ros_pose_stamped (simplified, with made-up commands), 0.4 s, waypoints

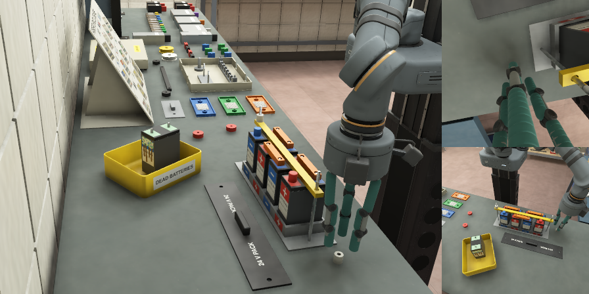R 414 543 53, -1 -1 -100, 55 -84 0, 32. Camera 779 1178 561, -20 -87 -45, -98 21 4
pose: {position: {x: 0.4135, y: 0.5431, z: 0.0529}, orientation: {x: 0.958, y: 0.285, z: -0.006, w: 0.004}}
gripper: {position: 0.0323}

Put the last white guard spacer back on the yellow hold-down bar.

pose: {position: {x: 0.4140, y: 0.5437, z: 0.0172}, orientation: {x: 0.958, y: 0.286, z: -0.004, w: 0.001}}
